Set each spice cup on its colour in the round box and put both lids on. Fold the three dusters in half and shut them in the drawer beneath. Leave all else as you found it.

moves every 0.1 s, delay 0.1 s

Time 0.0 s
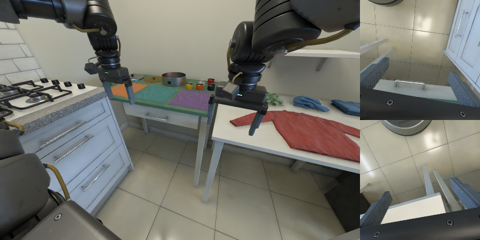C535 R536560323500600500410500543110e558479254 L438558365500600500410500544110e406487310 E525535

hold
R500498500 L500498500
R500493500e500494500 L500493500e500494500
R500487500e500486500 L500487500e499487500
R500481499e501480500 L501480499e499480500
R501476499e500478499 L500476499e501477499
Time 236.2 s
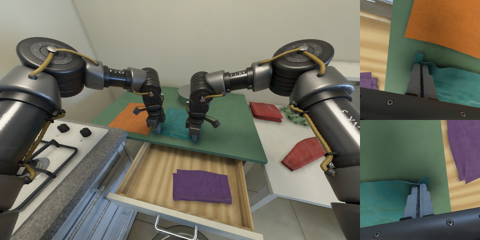C542 R517622348500600500477500403002e569528325 L470621361500600500522499597002e426527323 E499541

R500481503 L500482502
R500476502 L501477502
R501474503 L501474503
R501473504 L501473503
R501473504499500500500 L501473503499500500500
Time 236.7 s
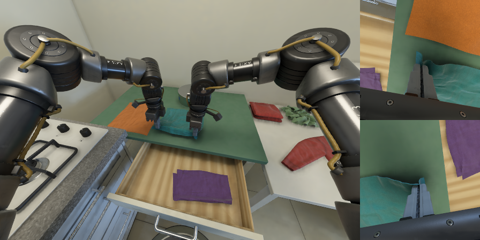C542 R517612349500600501477500403002e570522323 L471612362500600500522500597002e428522321 E499541

R501473503 L500474502
R500473502 L500473501
R500473501e496480490 L500473501
R500474500500500499500e494476488 L500473501
R500473501e494475486 L500474500
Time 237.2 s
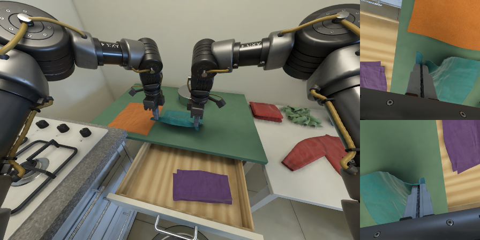C542 R518598351500600500477500403002e569513319 L471598363500600499522501597002e430514317 E499541

R500473501e495479487 L500473500
R501473500e497483489 L500474500
R501473501e497484489 L501473500
R500473501 L501473500
R500474500e493483487 L500474500
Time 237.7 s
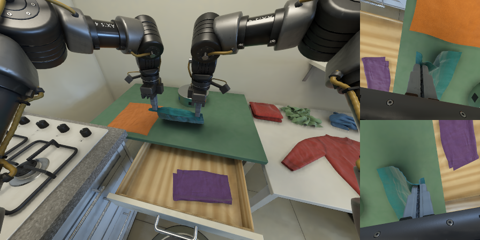C542 R518583351500600500477500403002e566501311 L471583363500600499522501597002e434505312 E499541

R500473500e492480484 L499473500
R500473501e491482485 L500473500
R500472501e491485487 L501473500e515483486
R500473501e492487488 L500474500e516482485
R500476500e491489489 L500476500
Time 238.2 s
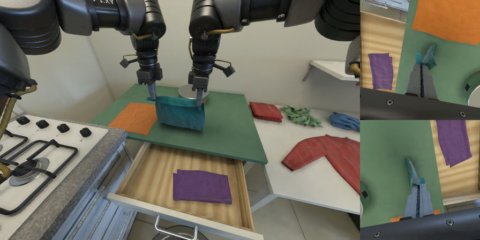C542 R518570352500600500477500403002e562494306 L471570363500600499522501597002e440499307 E499541

R500480500e492491490 L500479500
R500484500 L499485501
R500490501 L500489501
R500495501
R500498500 L500498500
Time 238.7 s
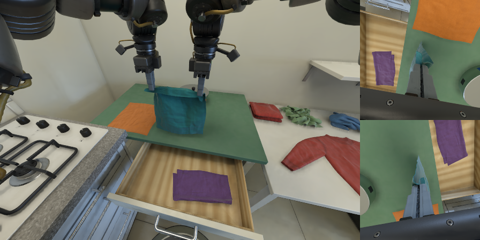C542 R518560352500600500477500403002e558489301 L471560364500600499522501597002e446494303 E499541

L500500500
hold
hold
hold
hold
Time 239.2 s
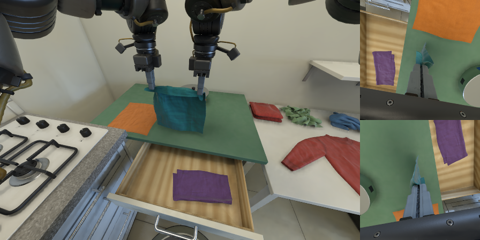C542 R518560352500600500477500403002e557489301 L471560364500600499522501597002e446494303 E499541

hold
hold
hold
hold
hold
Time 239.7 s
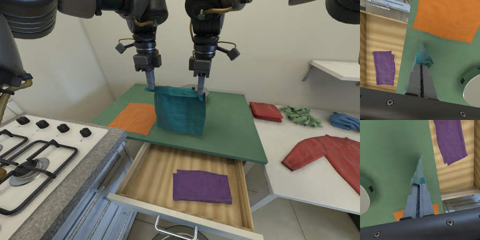C542 R518560352500600500477500403002e558489301 L471560364500600499522501597002e446494303 E499541

hold
hold
hold
hold
hold
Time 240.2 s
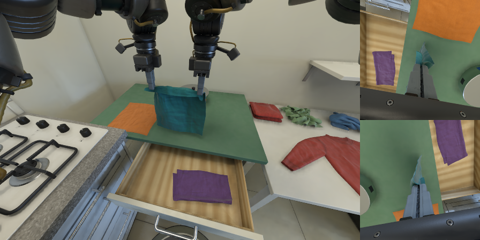C542 R518560352500600500477500403002e558489301 L471560364500600499522501597002e446494303 E499541

hold
hold
hold
hold
hold
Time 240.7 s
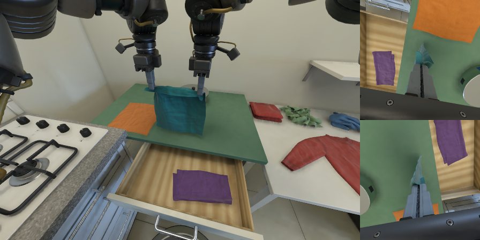C542 R518560352500600500477500403002e558489301 L471560364500600499522501597002e446494303 E499541

hold
hold
hold
hold
hold
